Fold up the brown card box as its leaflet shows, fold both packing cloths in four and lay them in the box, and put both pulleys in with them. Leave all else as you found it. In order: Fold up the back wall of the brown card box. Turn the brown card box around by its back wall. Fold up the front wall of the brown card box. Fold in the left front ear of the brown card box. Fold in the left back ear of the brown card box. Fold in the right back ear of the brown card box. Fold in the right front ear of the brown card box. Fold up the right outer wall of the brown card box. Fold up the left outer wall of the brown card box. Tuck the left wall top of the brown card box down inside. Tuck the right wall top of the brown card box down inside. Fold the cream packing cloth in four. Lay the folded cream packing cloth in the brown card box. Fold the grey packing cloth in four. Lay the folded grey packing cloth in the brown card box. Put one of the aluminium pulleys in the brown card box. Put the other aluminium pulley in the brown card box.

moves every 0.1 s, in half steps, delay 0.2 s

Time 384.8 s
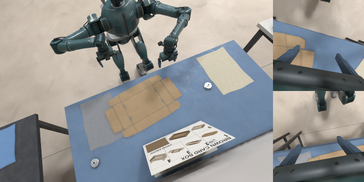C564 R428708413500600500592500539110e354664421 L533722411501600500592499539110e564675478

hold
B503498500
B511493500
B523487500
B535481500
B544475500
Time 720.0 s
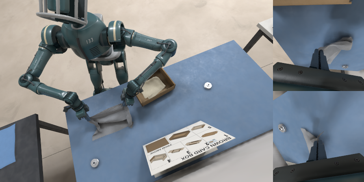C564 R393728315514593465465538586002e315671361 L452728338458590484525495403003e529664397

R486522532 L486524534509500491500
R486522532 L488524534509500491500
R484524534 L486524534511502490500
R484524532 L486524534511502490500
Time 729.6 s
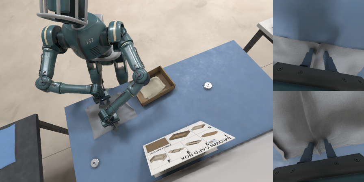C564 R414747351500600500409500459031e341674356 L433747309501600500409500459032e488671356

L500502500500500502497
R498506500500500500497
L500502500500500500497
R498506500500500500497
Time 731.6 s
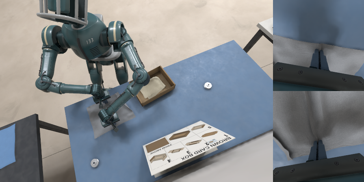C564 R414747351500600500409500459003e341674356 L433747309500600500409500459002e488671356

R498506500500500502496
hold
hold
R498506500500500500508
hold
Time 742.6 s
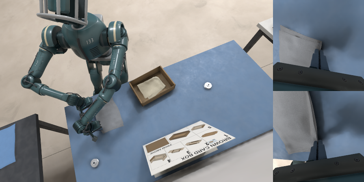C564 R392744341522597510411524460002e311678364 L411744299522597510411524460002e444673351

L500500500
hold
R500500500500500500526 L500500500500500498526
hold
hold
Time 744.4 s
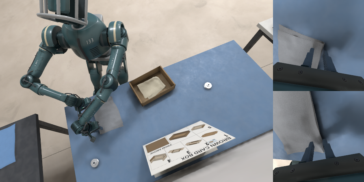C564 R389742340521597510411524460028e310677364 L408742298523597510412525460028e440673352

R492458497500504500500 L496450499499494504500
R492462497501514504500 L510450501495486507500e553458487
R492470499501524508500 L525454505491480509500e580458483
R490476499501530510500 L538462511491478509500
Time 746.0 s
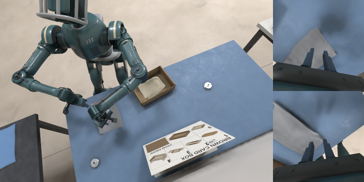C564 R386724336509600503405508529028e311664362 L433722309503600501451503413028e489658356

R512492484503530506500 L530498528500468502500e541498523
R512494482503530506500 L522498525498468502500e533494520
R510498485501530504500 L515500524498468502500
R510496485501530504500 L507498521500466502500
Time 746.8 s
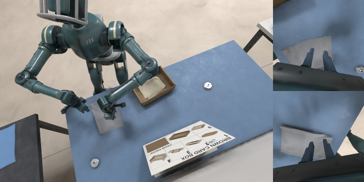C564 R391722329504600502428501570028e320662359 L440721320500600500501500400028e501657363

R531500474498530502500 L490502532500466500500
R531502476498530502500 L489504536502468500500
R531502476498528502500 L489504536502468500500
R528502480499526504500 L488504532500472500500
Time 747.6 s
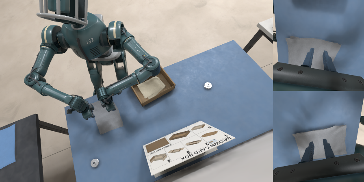C564 R402722321500600500457500590028e336662356 L436722332500600500538499408028e503657364

R502500498500502500500 L498500502500498500500
hold
hold
R500514502500500500526 L496516503500500500526
R500530502 L494532503
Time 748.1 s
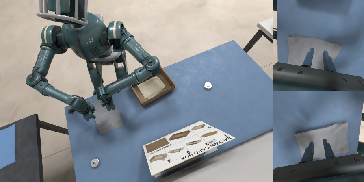C564 R403722320500600500459500591028e337662355 L436722333500600499541499409028e503657364

R499546504 L490548503
R499552506 L488554504
R499556506 L488558504
R499554506 L488556504500502502500
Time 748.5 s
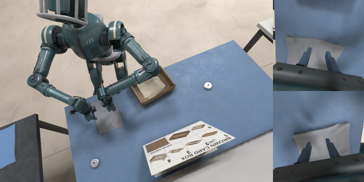C564 R403731321500600500459499591054e337666356 L434731334501600500541499409054e501661363

R499546504 L490548503
R499540504 L492542503
R500534502 L494534501
R500528502 L498528502e491504495
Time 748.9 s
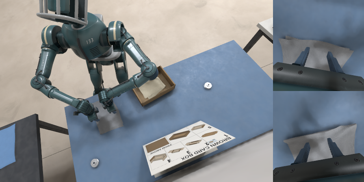C564 R402740322500600500459500591054e337671356 L432740334500600500540500408054e499666361

R500522500 L500520500e494504497
R500518500 L500516500
R500514500 L500514500
R500510500500502500500 L500510500
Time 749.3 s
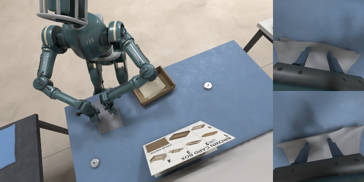C564 R403746322500600500459500591054e338674356 L431746334500600500540500408054e498668361

L500506500
hold
hold
R500506500500500500497 L500506500500500500497
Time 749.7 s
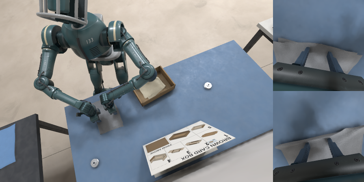C564 R403746322500600500460500592054e338675357 L431747334500600500540500408054e498669361

R500506500500500500496
L500506500500500500497
R500506500500500500497
L500506500500500500497
R500506500500500500497
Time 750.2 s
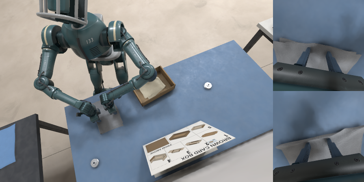C564 R403746322500600500460500592048e338675357 L431747334500600500540500408049e498669361

L502506500500500500497
R500506500500500500497
L502506500500500500497
R500506500500500502497
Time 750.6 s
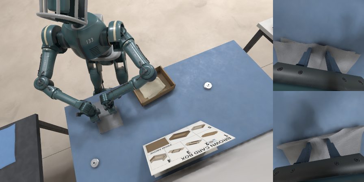C564 R403746322500600500460500592042e338675357 L431747334500600500540500408043e498669361

L500506500500500500497
R500506500500500500497
L500506500502500500497
R498506500500500500497
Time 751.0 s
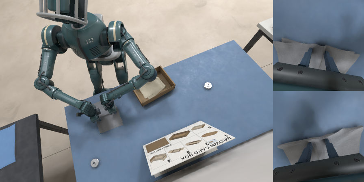C564 R403746322499600500460500592037e339675357 L431747334500600499540500408037e498669361

L502506500500500500497
R498506500500500500497
L502506500500500500497
R500506500500500500497
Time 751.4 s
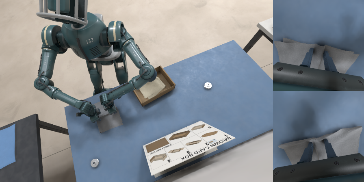C564 R403746322500600500460500592031e338675357 L431747334500600500540500408032e498669361

L500506500500500500497
R500506500500500502497
L500506502500500500497
R500506500500500500497
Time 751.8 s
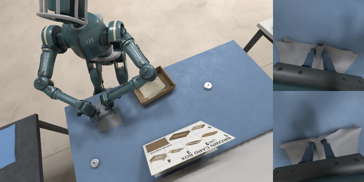C564 R403746322500600500460500592025e338675357 L431747334500600500540500408026e498669361

L502506500502500500497
R498506500502500500497
L502506500500500500497
R500506500500500500497
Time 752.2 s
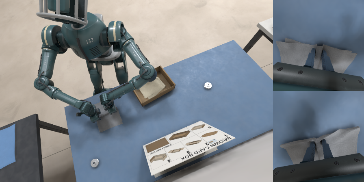C564 R403746322500600500460500592020e338675357 L431747334500600500540500408020e498669361

L500506502500500500497
R498504500500500500497
L500506500500500500497
R500506500500500502497
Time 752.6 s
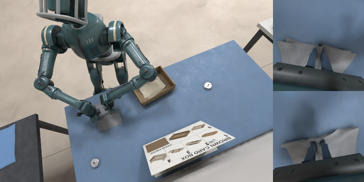C564 R403746322500600500460500592015e338675357 L431747334500600500540500409015e498669361

hold
hold
hold
hold
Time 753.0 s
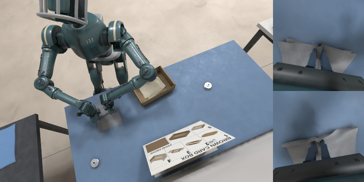C564 R403746322499600500460500592014e339675357 L431747334500600500540500409014e498669361

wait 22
R498506500500498500495 L502506500500500500495
hold
hold
R500506498
hold
R500506500500502500496 L502506500502500500496
hold
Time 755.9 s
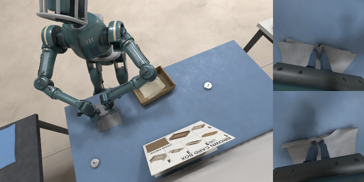C564 R403746322500600500460500591012e338674357 L431747334500600500540500409012e498669361

hold
R498506498502500500490 L500506500500500498490
hold
R498506500500500500495 L502506500500502500495
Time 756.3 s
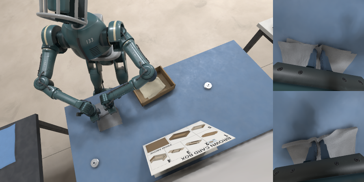C564 R403746322500600500460500592010e338675357 L431747334500600500540500409011e497669361

R498506500500500502495 L502506500500502500495
R500506500500500502495 L502506500500500500495
hold
hold
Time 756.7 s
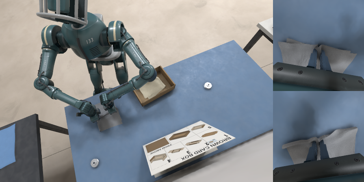C564 R403746322500600500460500592010e339675357 L431747334500600500540500408011e497669361

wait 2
R498498500 L502498500
R498490500 L502490500
R500480498 L500480500
R500472500 L500472502
R500470500 L500472502
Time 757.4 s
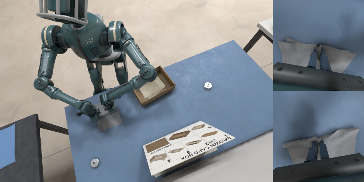C564 R403745322499600500460500592010e338673356 L432746334500600500540500408011e498668361

R500472500 L500472500
R500472500 L500472500
R500472500 L500472500
R500476498 L500476500
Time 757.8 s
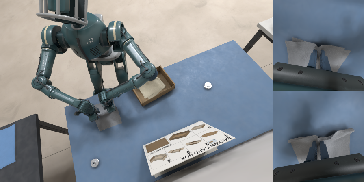C564 R403739322499600500460500592010e337670356 L432740334500600500540500408011e499665361

R500482500 L500482500
R500490500 L500490500
hold
hold
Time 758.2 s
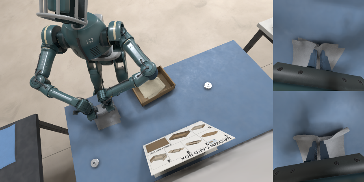C564 R403734322499600500460500592010e337668356 L431735334500600500540500408011e499663361

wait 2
L500508500e498498498
Re500494500 L500516500e500498498
L500518500
L500516500
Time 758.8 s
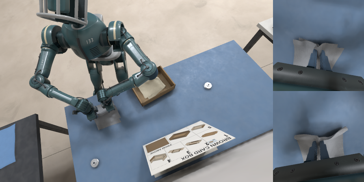C564 R403734322499600500460500592010e337668356 L432736334500600500540500408011e499663361

L500518500
L500518500
L500512500
hold
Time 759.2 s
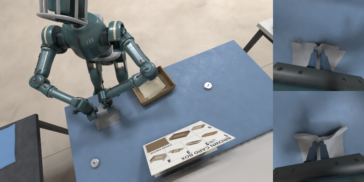C564 R403734322499600500460500592010e337667356 L431739334500600500540500408011e499665361

hold
L502500500500500500527
hold
hold
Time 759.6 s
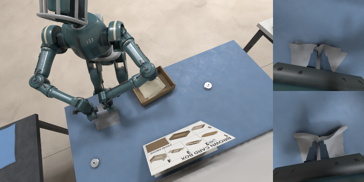C564 R403734322499600500460500592010e337667356 L432740334500600500540500408020e499665361

hold
hold
hold
hold
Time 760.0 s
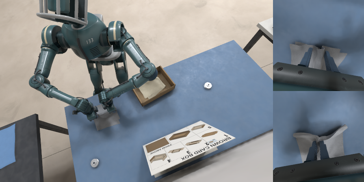C564 R403734322499600500460500592010e337667356 L432740334500600500540500408038e499665361

L500502500497500506500
L500502500494500513500
L502502502491500521500
L502504502489500526500
L502504500488500528500
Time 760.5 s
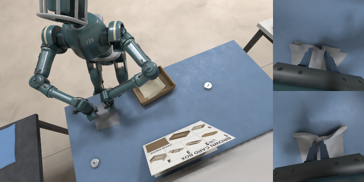C564 R403734322499600500460500592010e337667356 L432741334492600496540500408038e503666364

L502504500488500530500
L502504502488500530500
L502506500488500530500
L502506500486500530500
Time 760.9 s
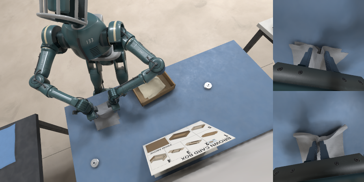C564 R403734322499600500460500592010e337667356 L432742335469594486540500408038e513669373

L502506500486500528500
L502510502488500528500
L502514502490500528500
L502514500491500523500
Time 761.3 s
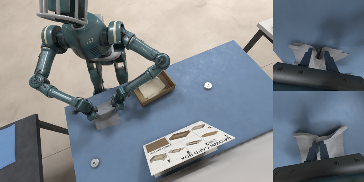C564 R403734322499600500460500592010e337667356 L432743335452585479540500408038e520672382

L502510500492500517500
L502504500495500511500
hold
hold
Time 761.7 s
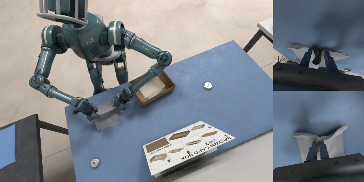C564 R403734322499600500460500592010e337667356 L433745335441577474540500408038e523674387

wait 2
L498500500500500500462
L496500501
L492500499
hold
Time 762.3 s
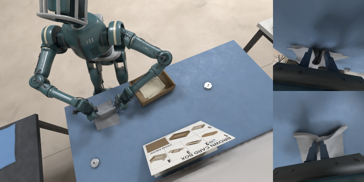C564 R403734322499600500460500592010e337667356 L433745335441577474540500408031e523675387

hold
hold
hold
hold
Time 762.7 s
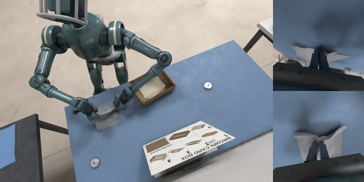C564 R403734322499600500460500592010e337667356 L432745335441577474540500408004e522675387

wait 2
R500496500 L500494500
R500488500 L500488500
R500480500 L500478500500500498500
R500476500 L500472500
